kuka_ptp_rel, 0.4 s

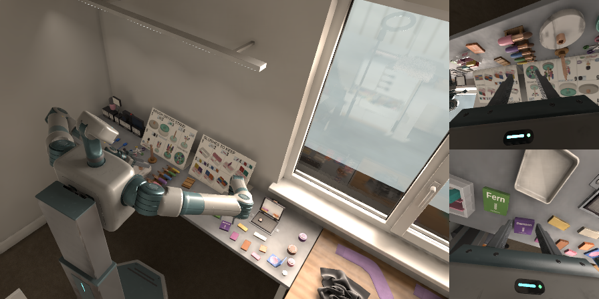R joints 62 47 -91 75 85 -85 -159, 529 -410 35, -37 -5 -93, 15 -99 0, 65. L joints 74 57 -118 135 -4 -54 99, 530 189 184, 68 -35 -64, 35 93 -14, 60. Torso joints 825. Base. Camera -531 -797 1560, 69 30 -65, 47 -88 9

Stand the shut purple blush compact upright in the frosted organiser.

R: PTP_REL {A1 -0.98, A2 -0.85, A3 0.03, A4 -1.71, A5 -0.36, A6 0.91, A7 -0.76}
